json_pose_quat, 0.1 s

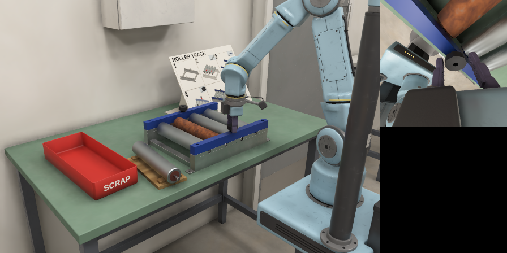R 388 105 110, 0 -1 -100, 87 -49 1, 44. Base. Camera -399 951 589, 71 -59 -38, -64 -77 -1
{"arm": {"position": [0.388, 0.105, 0.110], "rotation": [0.005, 0.863, 0.505, -0.001], "gripper": 0.044}, "base": [0.000, 0.000, 0.000]}

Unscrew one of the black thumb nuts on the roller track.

{"arm": {"position": [0.394, 0.111, 0.110], "rotation": [0.009, 0.953, 0.302, 0.000]}}
